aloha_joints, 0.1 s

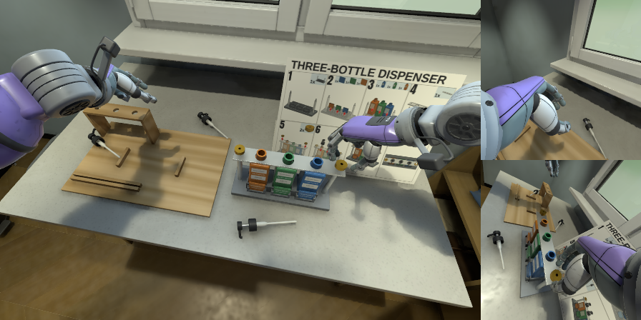R joints 114 72 -110 118 81 -37 1, 447 -215 171, -1 -1 -100, 69 72 -1, 33, tips 15 23 125, 24 71 125, 7 71 126, -10 40 66. L joints 68 64 -52 119 29 -67 114, 563 246 244, 44 -44 -78, -71 -71 0, 34, tips 15 -22 125, 24 -71 125, 7 -71 125, -10 -40 66. Torso joints 457. Base. Head 3 54. Camera 147 4 573, 58 3 -81, 5 -100 0
[1.194, 1.110, -0.902, 2.082, 0.511, -1.168, 1.984, 0.35, 0.015, -0.022, 0.125, 0.024, -0.071, 0.125, 0.007, -0.071, 0.125, -0.010, -0.040, 0.066, 1.996, 1.252, -1.927, 2.053, 1.410, -0.640, 0.021, 0.34, 0.015, 0.023, 0.125, 0.024, 0.071, 0.125, 0.007, 0.071, 0.126, -0.010, 0.040, 0.066, 0.457, 0.000, 0.000, 0.000, 0.051, 0.948]

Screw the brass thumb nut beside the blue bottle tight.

[1.194, 1.109, -0.903, 2.082, 0.511, -1.168, 1.984, 0.36, 0.015, -0.022, 0.125, 0.024, -0.071, 0.125, 0.007, -0.071, 0.125, -0.010, -0.040, 0.065, 1.960, 1.208, -1.876, 1.912, 1.833, -0.712, -0.611, 0.34, 0.015, 0.023, 0.125, 0.024, 0.071, 0.125, 0.007, 0.071, 0.126, -0.010, 0.041, 0.065, 0.457, 0.000, 0.000, 0.000, 0.049, 0.946]
